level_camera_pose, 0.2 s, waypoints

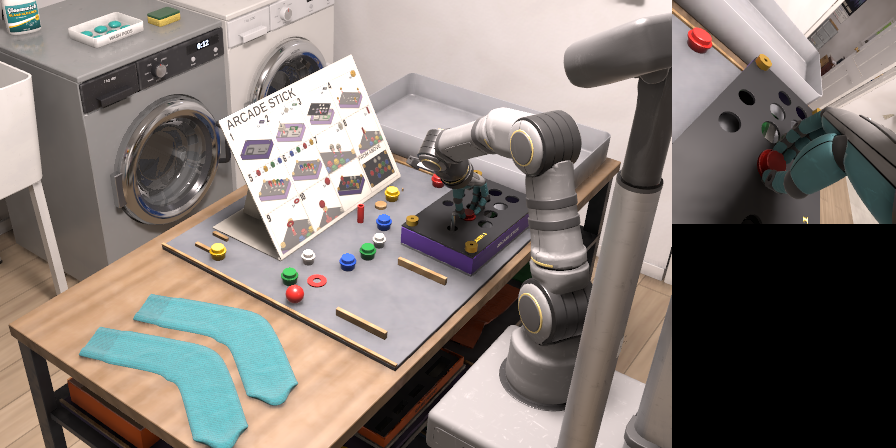R 278 950 1475, 3 100 1, 79 -3 62, 19, tips 13 24 104, 17 56 104, 4 55 104. Base. Camera 1023, 0 55 83, 100 -1 0
R570737619503600501579497562019t500500500i500500500m500500500 B500500500

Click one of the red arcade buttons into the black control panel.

R570738618503600500579498562003t501515496i500492499m500496500
